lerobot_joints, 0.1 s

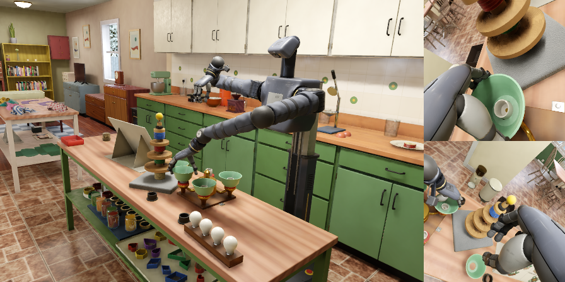R joints 103 65 -71 131 -96 88 -126, 429 -210 442, 0 0 -100, 98 21 0, 25, tips 15 27 125, 24 66 125, 6 67 125, -10 41 66, -22 39 59. L joints 83 16 -111 77 62 -34 42, 604 -30 121, -1 -2 -100, -78 62 0, 96, tips 16 18 120, 20 -109 123, 4 -96 125, -12 -95 122, -28 -107 100. Torso joints 748. Base. Camera 1111 1329 663, -42 -87 -26, -90 43 3
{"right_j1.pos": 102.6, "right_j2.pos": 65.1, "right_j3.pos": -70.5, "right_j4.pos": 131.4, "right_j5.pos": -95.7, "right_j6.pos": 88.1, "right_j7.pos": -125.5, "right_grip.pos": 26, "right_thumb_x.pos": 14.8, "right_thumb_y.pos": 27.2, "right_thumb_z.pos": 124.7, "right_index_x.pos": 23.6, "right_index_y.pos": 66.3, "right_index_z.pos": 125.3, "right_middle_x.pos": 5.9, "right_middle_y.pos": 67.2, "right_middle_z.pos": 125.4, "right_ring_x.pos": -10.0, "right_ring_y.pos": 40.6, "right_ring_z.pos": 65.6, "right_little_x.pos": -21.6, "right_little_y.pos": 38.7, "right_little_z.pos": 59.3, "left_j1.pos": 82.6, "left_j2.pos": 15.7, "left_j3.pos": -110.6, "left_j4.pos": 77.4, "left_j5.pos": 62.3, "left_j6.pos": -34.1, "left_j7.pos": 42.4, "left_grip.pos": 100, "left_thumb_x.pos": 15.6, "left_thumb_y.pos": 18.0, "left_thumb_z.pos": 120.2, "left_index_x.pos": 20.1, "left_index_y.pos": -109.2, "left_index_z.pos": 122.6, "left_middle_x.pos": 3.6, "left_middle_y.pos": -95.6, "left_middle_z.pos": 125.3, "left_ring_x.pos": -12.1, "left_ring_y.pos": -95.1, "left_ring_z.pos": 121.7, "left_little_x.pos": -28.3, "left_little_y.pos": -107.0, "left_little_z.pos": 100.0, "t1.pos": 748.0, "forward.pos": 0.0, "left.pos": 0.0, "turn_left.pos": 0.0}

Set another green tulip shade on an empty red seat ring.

{"right_j1.pos": 102.6, "right_j2.pos": 65.1, "right_j3.pos": -70.5, "right_j4.pos": 131.4, "right_j5.pos": -95.7, "right_j6.pos": 88.1, "right_j7.pos": -125.5, "right_grip.pos": 25, "right_thumb_x.pos": 14.9, "right_thumb_y.pos": 27.5, "right_thumb_z.pos": 124.8, "right_index_x.pos": 23.5, "right_index_y.pos": 66.4, "right_index_z.pos": 125.3, "right_middle_x.pos": 5.9, "right_middle_y.pos": 67.2, "right_middle_z.pos": 125.4, "right_ring_x.pos": -10.0, "right_ring_y.pos": 40.5, "right_ring_z.pos": 65.3, "right_little_x.pos": -21.3, "right_little_y.pos": 38.7, "right_little_z.pos": 59.4, "left_j1.pos": 82.0, "left_j2.pos": 15.5, "left_j3.pos": -110.7, "left_j4.pos": 76.9, "left_j5.pos": 61.7, "left_j6.pos": -33.8, "left_j7.pos": 42.5, "left_grip.pos": 94, "left_thumb_x.pos": 14.7, "left_thumb_y.pos": 14.4, "left_thumb_z.pos": 121.3, "left_index_x.pos": 19.2, "left_index_y.pos": -103.6, "left_index_z.pos": 124.6, "left_middle_x.pos": 4.0, "left_middle_y.pos": -91.7, "left_middle_z.pos": 125.3, "left_ring_x.pos": -12.0, "left_ring_y.pos": -95.3, "left_ring_z.pos": 121.8, "left_little_x.pos": -28.2, "left_little_y.pos": -107.1, "left_little_z.pos": 100.0, "t1.pos": 748.0, "forward.pos": 0.0, "left.pos": 0.0, "turn_left.pos": 0.0}
